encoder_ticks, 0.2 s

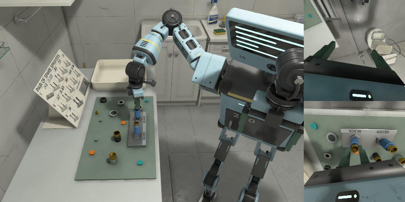R joints 71 133 -67 128 106 -61 41, 204 -556 137, 0 -1 -100, 68 73 -1, 26. L joints 150 10 -76 76 119 -115 76, 431 23 450, 0 0 -100, 0 100 0, 110. Torso joints 398. Base. Camera 931 -19 912, -65 -40 -64, -52 85 0
2852,3557,1283,3508,3252,1354,2514,26,3757,2163,1184,2909,3404,742,2916,110,398,0,0,2048

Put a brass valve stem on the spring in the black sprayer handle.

2851,3557,1284,3508,3251,1354,2515,35,3757,2163,1184,2909,3404,742,2916,110,398,0,0,2048
